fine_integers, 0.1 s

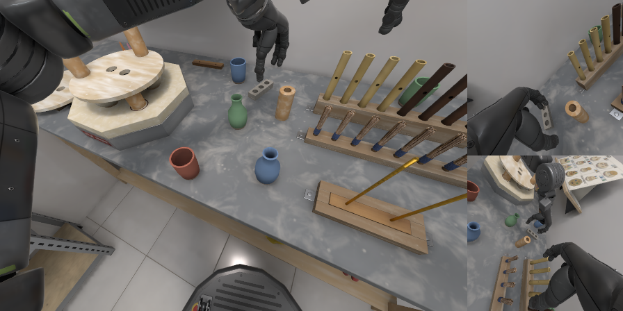R 536 -178 259, 18 -18 -97, 70 71 0, 83, tips 15 -3 124, 24 96 126, 7 96 126, -10 40 66, -21 39 60. L 661 18 138, 2 0 -100, -89 46 -2, 62, tips 15 -8 125, 23 -85 126, 7 -85 126, -10 -40 66, -21 -39 59. Base. Camera 251 16 360, 54 16 -83, 18 -98 -7
53563,-17840,25899,10982,26814,-1399,8333,1527,-261,12441,2399,9579,12590,655,9565,12559,-976,3989,6582,-2145,3870,5964,66111,1849,13802,-16249,26663,-251,6188,1509,-815,12473,2340,-8523,12565,666,-8483,12554,-1014,-3985,6627,-2116,-3928,5923,0,0,0

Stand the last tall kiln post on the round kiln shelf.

53553,-17839,25913,10976,26812,-1406,8320,1535,-206,12445,2390,9494,12590,648,9502,12560,-980,3985,6574,-2126,3866,5971,64779,-2258,12782,-15968,26992,-7,6196,1518,-787,12471,2336,-8521,12568,663,-8502,12557,-1021,-3976,6627,-2081,-3933,5928,-4,2,0
